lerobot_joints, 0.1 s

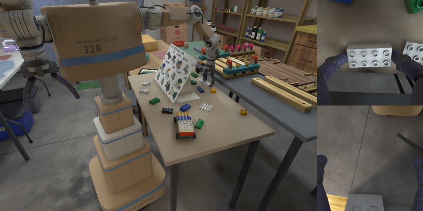R joints -42 144 58 126 -67 29 84, 319 -259 307, 0 0 -100, 0 100 0, 126, tips 0 -74 146, 0 74 147. L joints 77 98 -134 71 -34 18 64, 73 700 19, 0 0 -100, -99 13 0, 60, tips 0 38 146, 0 -39 147. Torso joints 531. Base. Camera 934 -205 604, -73 41 -54, 50 86 -3
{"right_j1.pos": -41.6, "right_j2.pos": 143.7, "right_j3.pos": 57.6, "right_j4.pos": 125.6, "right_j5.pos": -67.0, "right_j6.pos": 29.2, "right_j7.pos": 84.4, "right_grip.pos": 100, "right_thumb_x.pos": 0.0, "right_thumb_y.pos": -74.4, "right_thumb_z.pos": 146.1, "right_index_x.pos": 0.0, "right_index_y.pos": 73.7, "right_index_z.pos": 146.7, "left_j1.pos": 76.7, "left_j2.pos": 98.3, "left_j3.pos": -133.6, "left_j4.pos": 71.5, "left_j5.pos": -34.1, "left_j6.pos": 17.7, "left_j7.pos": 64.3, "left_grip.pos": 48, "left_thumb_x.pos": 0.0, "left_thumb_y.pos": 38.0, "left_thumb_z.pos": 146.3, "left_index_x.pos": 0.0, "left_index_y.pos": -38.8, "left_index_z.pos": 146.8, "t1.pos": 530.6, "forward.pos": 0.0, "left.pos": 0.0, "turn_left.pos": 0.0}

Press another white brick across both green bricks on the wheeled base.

{"right_j1.pos": -41.6, "right_j2.pos": 143.7, "right_j3.pos": 57.6, "right_j4.pos": 125.6, "right_j5.pos": -67.0, "right_j6.pos": 29.2, "right_j7.pos": 84.4, "right_grip.pos": 100, "right_thumb_x.pos": 0.0, "right_thumb_y.pos": -74.4, "right_thumb_z.pos": 146.1, "right_index_x.pos": 0.0, "right_index_y.pos": 73.6, "right_index_z.pos": 146.8, "left_j1.pos": 76.4, "left_j2.pos": 100.5, "left_j3.pos": -129.7, "left_j4.pos": 73.4, "left_j5.pos": -37.3, "left_j6.pos": 16.0, "left_j7.pos": 61.5, "left_grip.pos": 34, "left_thumb_x.pos": 0.0, "left_thumb_y.pos": 10.0, "left_thumb_z.pos": 138.3, "left_index_x.pos": 0.0, "left_index_y.pos": 2.2, "left_index_z.pos": 132.8, "t1.pos": 530.6, "forward.pos": 0.0, "left.pos": 0.0, "turn_left.pos": 0.0}
